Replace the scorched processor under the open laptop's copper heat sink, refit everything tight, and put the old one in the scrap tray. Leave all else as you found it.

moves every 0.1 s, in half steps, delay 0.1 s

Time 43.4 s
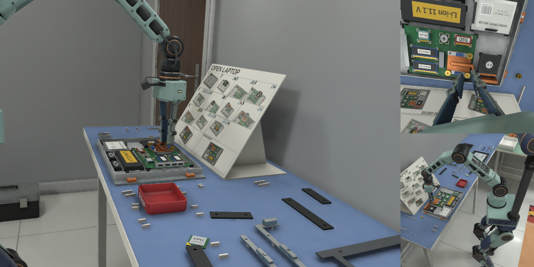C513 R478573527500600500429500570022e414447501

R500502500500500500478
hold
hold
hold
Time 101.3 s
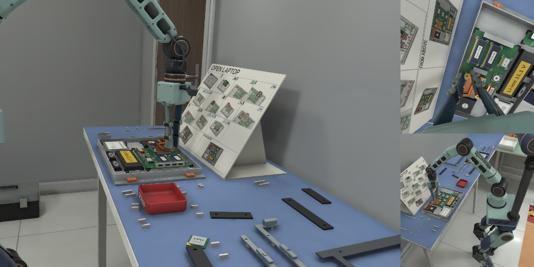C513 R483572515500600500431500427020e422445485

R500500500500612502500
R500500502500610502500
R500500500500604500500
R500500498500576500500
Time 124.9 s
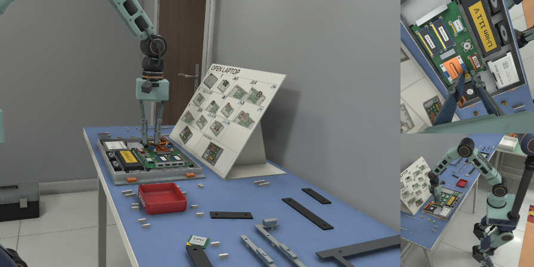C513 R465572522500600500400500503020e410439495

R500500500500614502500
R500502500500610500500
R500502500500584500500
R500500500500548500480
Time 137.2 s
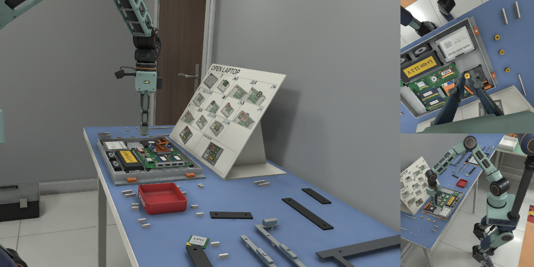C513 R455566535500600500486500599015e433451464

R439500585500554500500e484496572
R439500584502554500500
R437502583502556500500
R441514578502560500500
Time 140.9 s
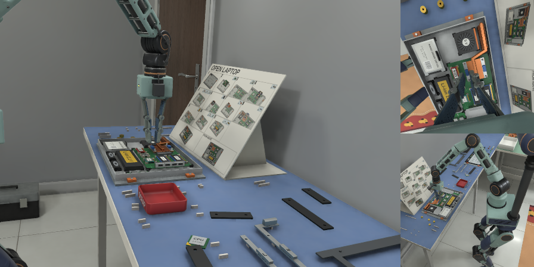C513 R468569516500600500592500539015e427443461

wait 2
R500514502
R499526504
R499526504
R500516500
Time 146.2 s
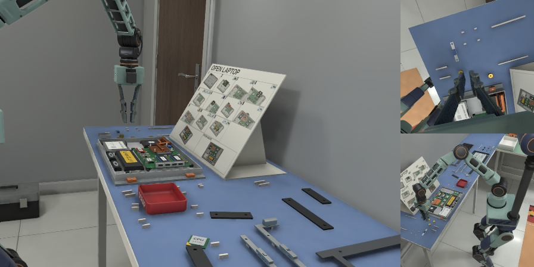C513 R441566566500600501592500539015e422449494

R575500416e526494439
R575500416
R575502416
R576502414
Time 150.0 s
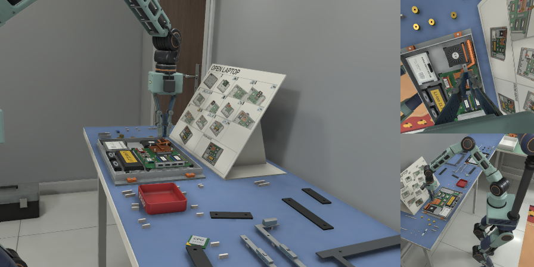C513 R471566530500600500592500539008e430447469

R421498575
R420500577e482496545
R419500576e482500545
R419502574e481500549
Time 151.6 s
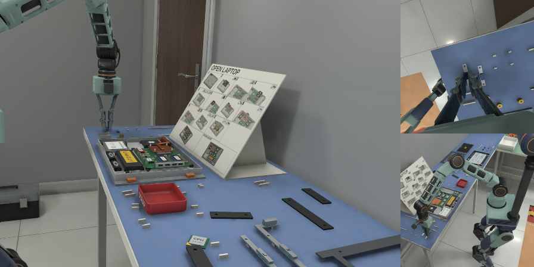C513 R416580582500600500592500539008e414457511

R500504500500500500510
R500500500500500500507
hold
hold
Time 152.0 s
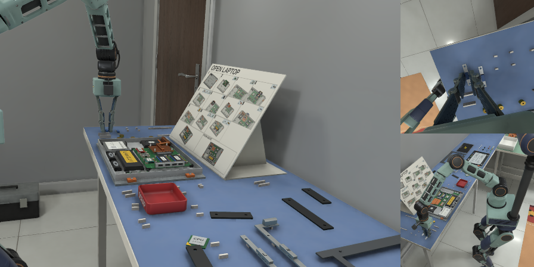C513 R416580582500600500592500539015e414457511

hold
hold
R502488500
R502474499
R508454492
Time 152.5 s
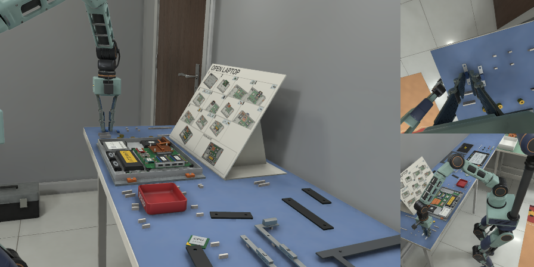C513 R416577582500600500592500539015e414456510

R518444480e505468464
R540450459e515466450
R559464439e519468441
R568482429e522476439
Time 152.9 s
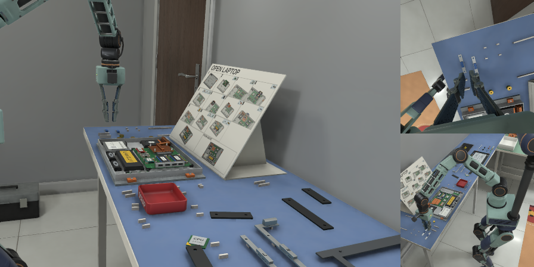C513 R424567573500600501592500539015e416448500

R570496427e525484444
R573502426e524488446
R573500426e522490446
R571500425e520494447
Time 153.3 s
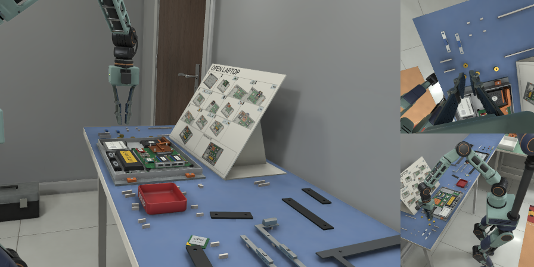C513 R440566557500600501592500539015e421445488

R570500427e519496449
R573500426e519498449
R573500426e517500451
R571500425e516502453
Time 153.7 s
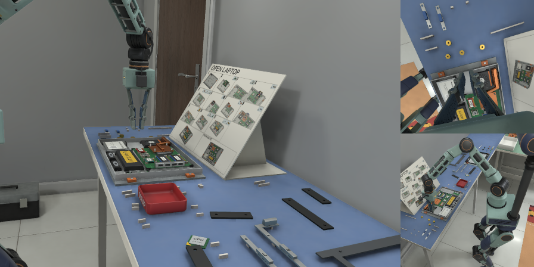C513 R455566541499600501592500539015e426445476

R570500427e516504453
R567504432e517508459
R559508441e517510467
R540512459e514510479
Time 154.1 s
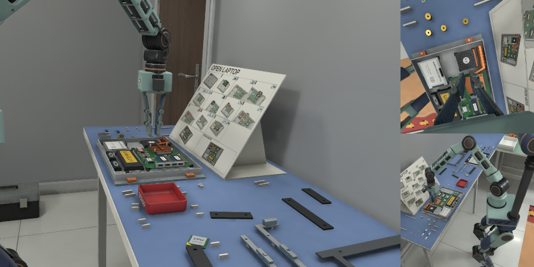C513 R469567526499600501592500539015e429446466

R522514477e509510490
R511510490e505506497
R503506497e502502500
R500502498e500500502
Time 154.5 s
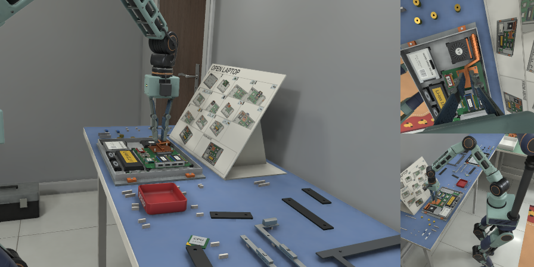C513 R472569523500600501592500539015e431448465

Re500500502
hold
hold
hold
R500514502
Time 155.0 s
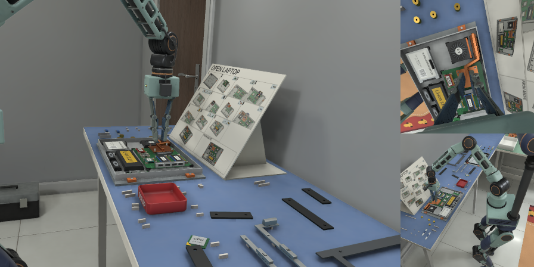C513 R472569523500600500592500539015e431448465

R500528502500502500500
R501528502
R502518500
hold
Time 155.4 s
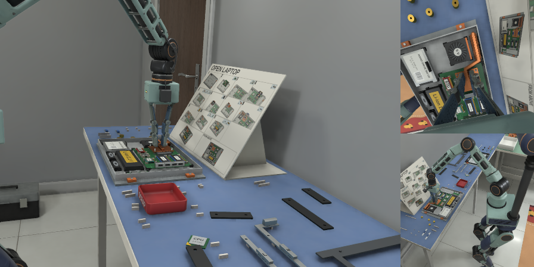C513 R472575523500600500592500538015e433450467

hold
R498502500500500500493
R498502500500500500493
R500502500500500500493
R500502500500500500490
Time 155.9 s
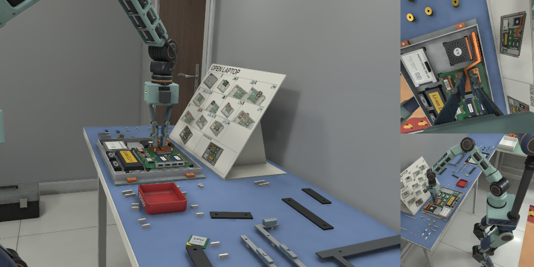C513 R472575523500600500592500538010e433450467

hold
hold
hold
hold
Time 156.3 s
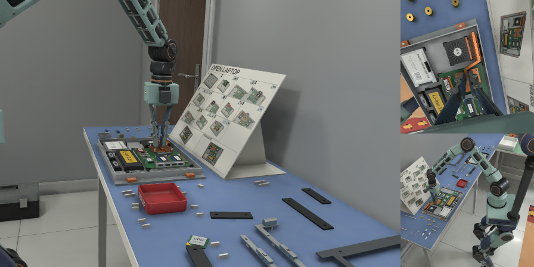C513 R472575523500600500592500538009e432450467

R500490500
R500478500
R500470500
R500466502500504498500
R493462519499514498500
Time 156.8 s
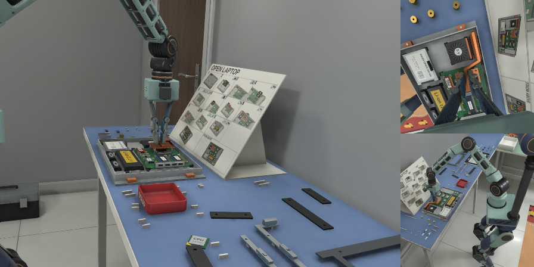C513 R472570523500600500593500538009e430447466

R483460541497526495500
R472470569498530493500
R463484590500530494500
R458494601499530496500e486510571
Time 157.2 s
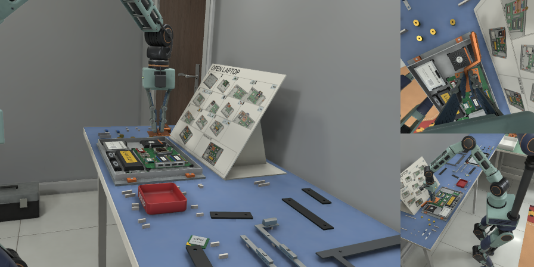C513 R468563534503600498598497520009e425444476

R457498603500530494500e485516573
R457498603501530494500
R458498601501532494500
R460500599502532492500
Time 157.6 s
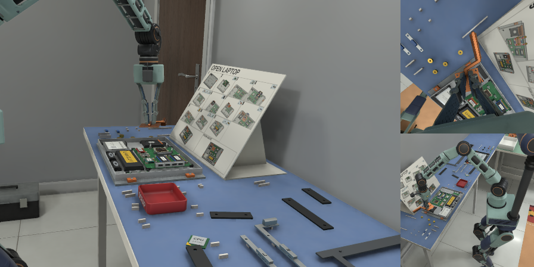C513 R459563556507600496600493497009e421448493

R457504603502532492500
R459522595502536490500
R467544582502538490500
R477558558502534490500
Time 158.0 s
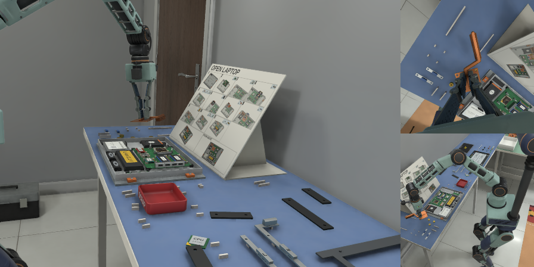C513 R450566577512599494595487471009e415457511

R489560528504526493500
R498548508503516497500
R500530500502508499500
R500512500
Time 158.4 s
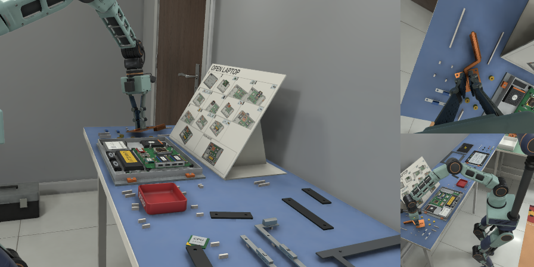C513 R448578583515599492588484455009e413463517

hold
R500500500
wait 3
R500502500
hold
hold
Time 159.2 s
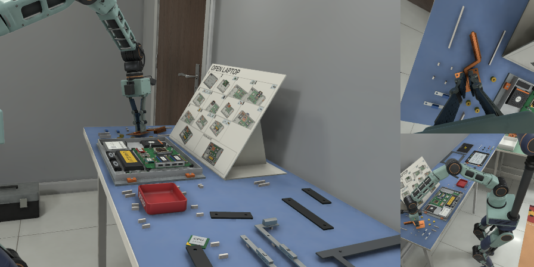C513 R448579583515599493588484455009e413463517

R500502500498500500510
R500502500498500500507
R500502500500500500500
hold
hold
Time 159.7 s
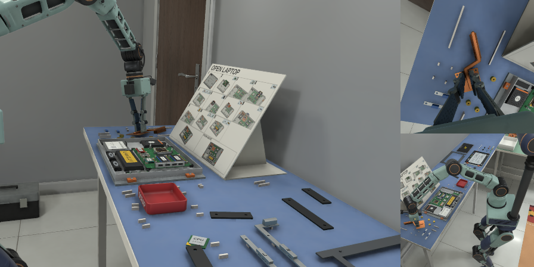C513 R448579583515599492588483455016e413464518

hold
R500492500
R500476498502502500521
R504454491504510499500
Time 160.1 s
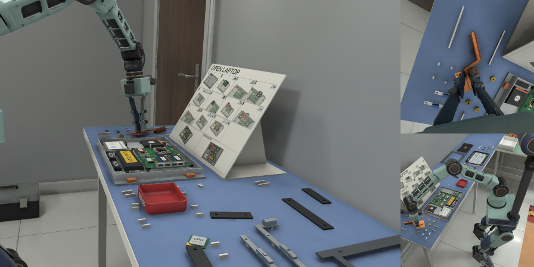C513 R448577583515599492588483455017e413463517

R510442478507520498500e497452464
R523446450509526496500e501442447
R534460424511526497500
R540478409511526499500
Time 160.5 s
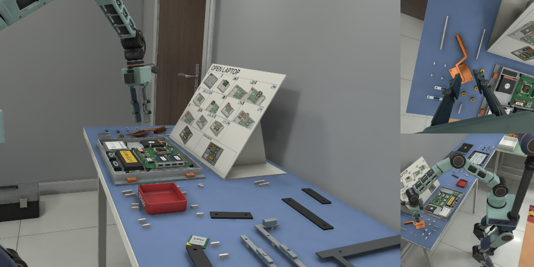C513 R452566573517599497578485439037e412450506

R538494409508524500500
R541500405508524500500
R540500407509524498500
R538500407509524498500
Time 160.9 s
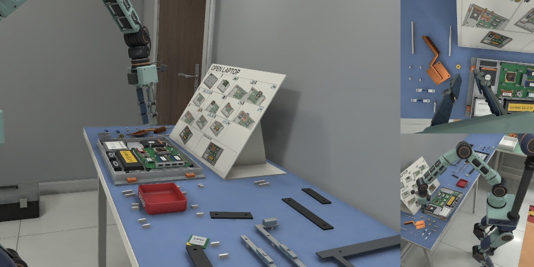C513 R461565552517598501565490425037e412441493

R540500407508522500500
R540500407508522500500
R540502407508522500500
R537504412508520500500
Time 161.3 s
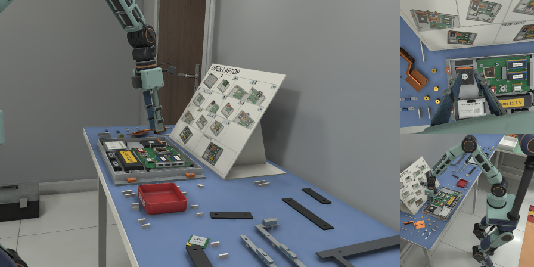C513 R469565532518598505551495414037e413436481

R534506422506518500500
R522510446506516500500
R514512469504514499500
R505510487502508500500
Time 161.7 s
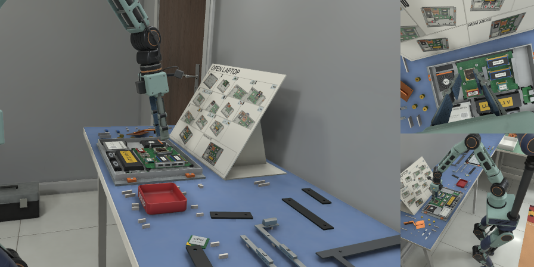C513 R475567519519598508540500408037e414435475

R501506496502504500500
hold
hold
hold
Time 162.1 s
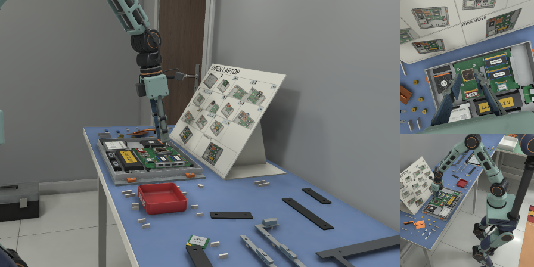C513 R475567519519598509539500408037e415435474

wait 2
R500512500
R500524502e517512504
R500532502
R502528500
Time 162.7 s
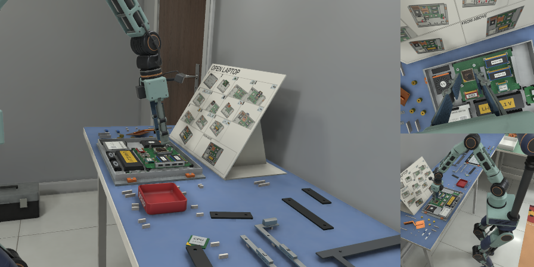C513 R475571519519598508539500408037e417437475

R500524500
R501516502
R500508500
hold
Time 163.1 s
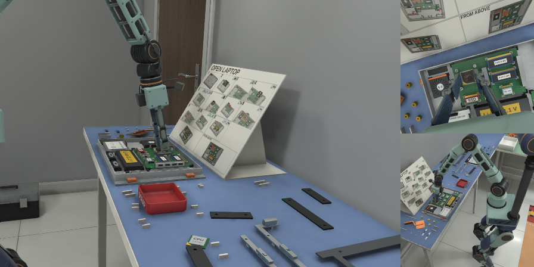C513 R475575519519598508539500408037e419439477

R500502500500500500494
hold
hold
hold
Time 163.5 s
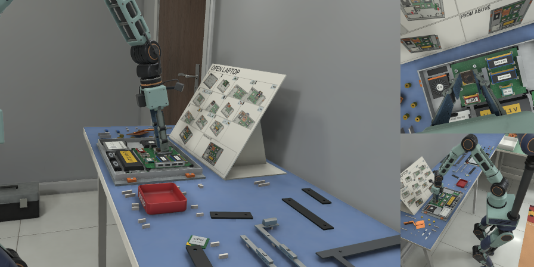C513 R475575519519598508539500408034e419439477

hold
hold
R498492500
R498482500
R500472498500502500500
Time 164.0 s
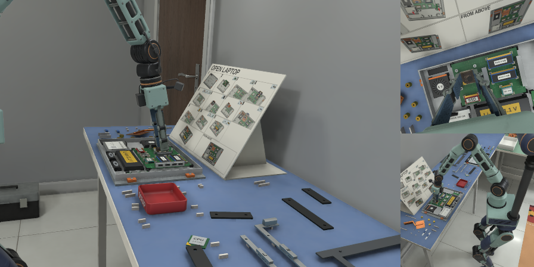C513 R475574519519598508539500408034e418438476

R501466494500504500500
R504456478500512500500
R506452452500518502500
R511464424500518502500
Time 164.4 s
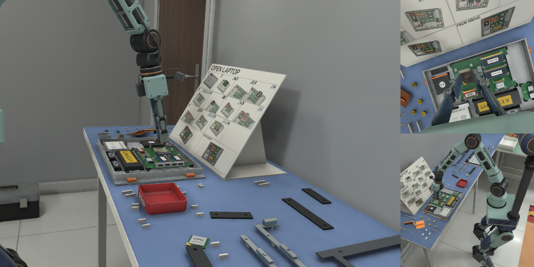C513 R475565514520598507531500405034e413433472

R512482404500518502500
R513494394500518502500
R513500394500518500500
R515502394500518500500
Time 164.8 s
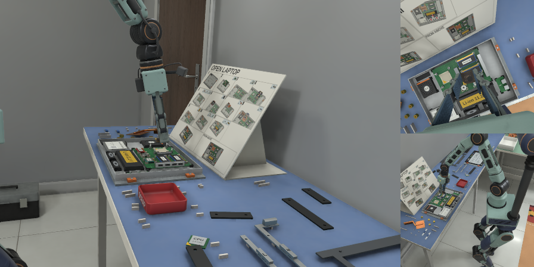C513 R478562492520598504518501402034e410429463

R513500394498518500500
R513500392498518500500
R513500392500518500500
R515500392500518500500
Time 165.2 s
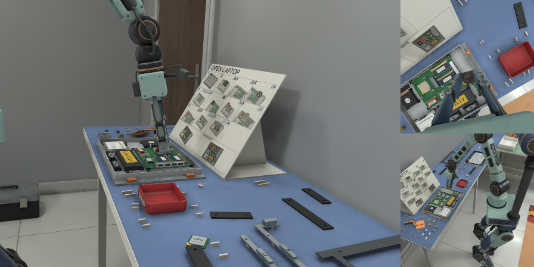C513 R481562469520598502504501400034e409428454

R515500394498518500500e501504457
R513500394498518500500
R512500396500518500500
R513502402500516500500
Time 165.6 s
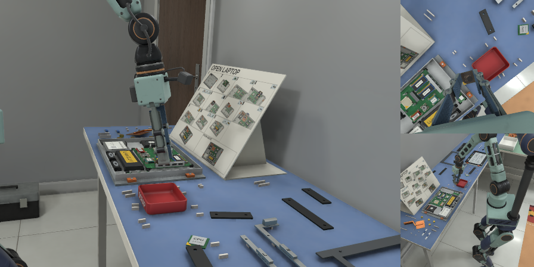C513 R484562446520598499491501400034e409429444

R513506408498514500500
R508510438498512500500
R505512466498510500500
R502508484498508500500
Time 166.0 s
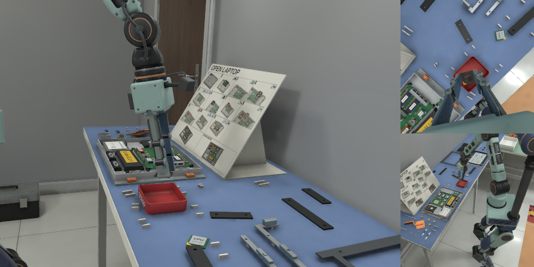C513 R485564431520598497482500402034e411432439

R502504492
hold
R500500500
hold
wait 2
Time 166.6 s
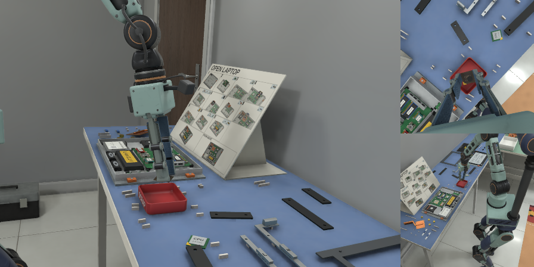C513 R486565430520598496480500402034e411432439

R498512501500490500500
R495524503500480500500
R495536503500476500500
R495544503500478500500
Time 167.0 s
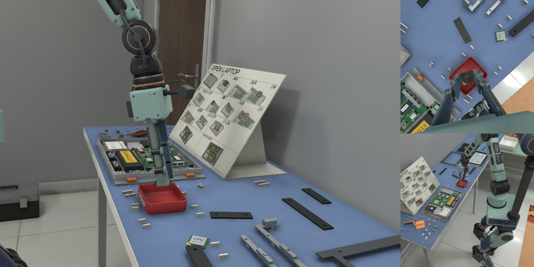C513 R485569431521598498492500400034e413434436

R498544501500488500500
R500538500
R500526500
R500516500
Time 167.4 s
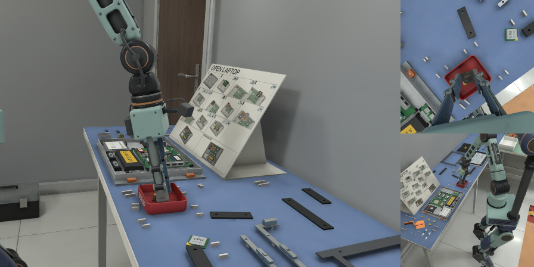C513 R485577431521598499497500400034e418438434

R498508500
R500504500
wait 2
R500500500
R500500500500500500505
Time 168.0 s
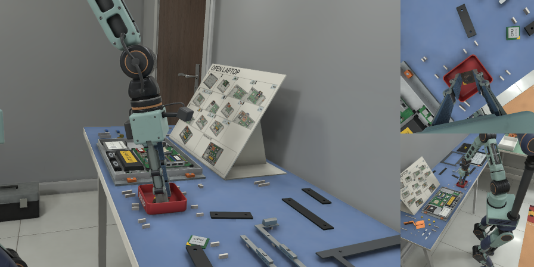C513 R485578431521598499497500400034e418439434

hold
hold
hold
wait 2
R500486500
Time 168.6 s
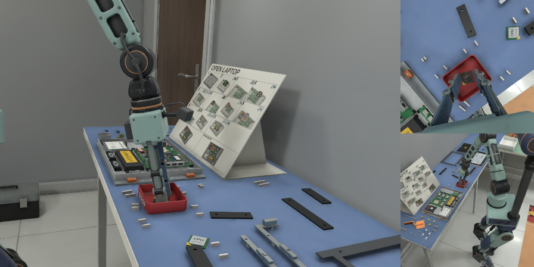C513 R485578431521598499497500400039e418439434

R500470500
R500454498501502504500
R502446492502504509500
R515446467504508516500
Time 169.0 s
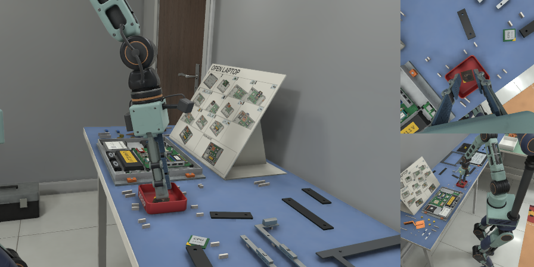C513 R485571431519598500496500400039e414435434

R526456440506512524500
R535476420506512526500
R539490411503510521500e545558454
R538500409501510519500
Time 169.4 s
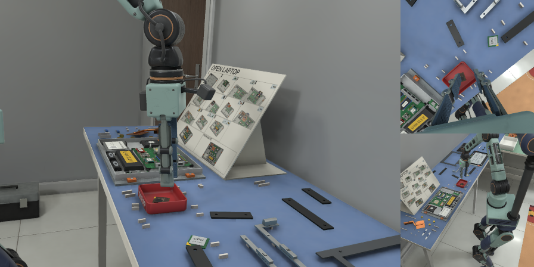C513 R491563417502600502488503401039e420443426

R538504409501510519500
R537514421501510519500
R532522430501510519500
R520526455500508516500
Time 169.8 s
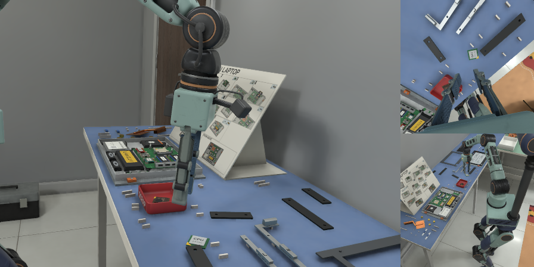C513 R498565399488599505480502402039e432462419

R509524480499506512500
R503514495499504506500
R500506498
R500502498498500500500
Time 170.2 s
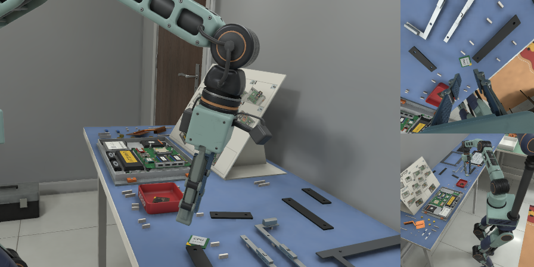C513 R500569394480598506476501403039e436470418

hold
hold
hold
hold
R500510502
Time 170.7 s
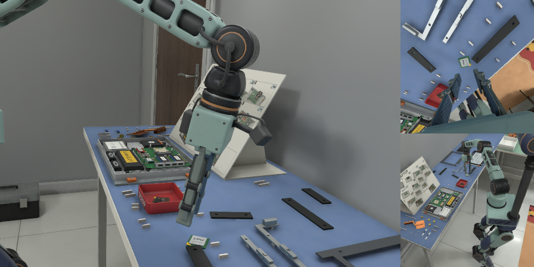C513 R500569394480598505476500403039e436470418

R500522502
R500530502
R500528500
R500524500
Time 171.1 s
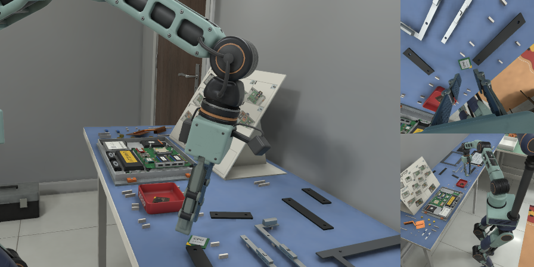C513 R500575395480598505476500403039e437473418

R502520500
R500522500
R500520500
R500512500
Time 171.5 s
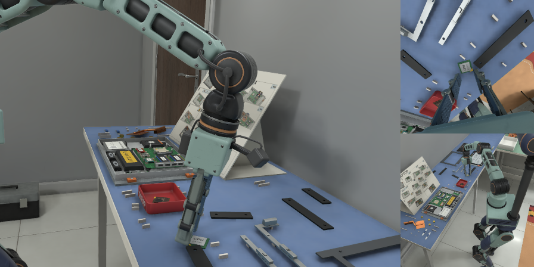C513 R500579395480598505476500403039e438475418

hold
hold
R500500500500500500492
hold
hold
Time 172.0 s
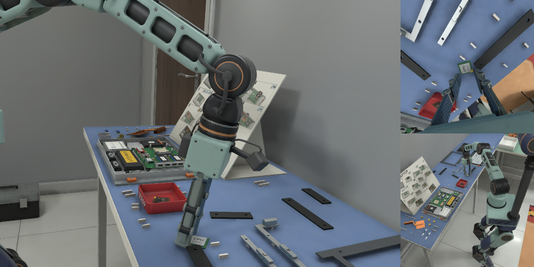C513 R500580395480598505476500403036e438475418

hold
hold
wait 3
R500500506
R502498515
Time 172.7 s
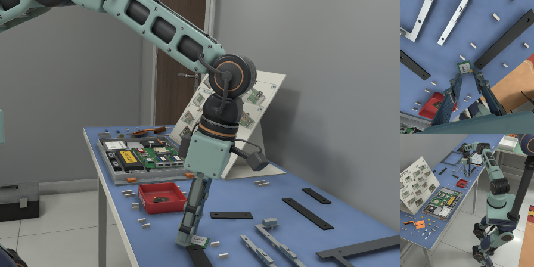C513 R500580395480598505476500403034e438475418

R503498519
R502498517500500500507
R500500508
hold
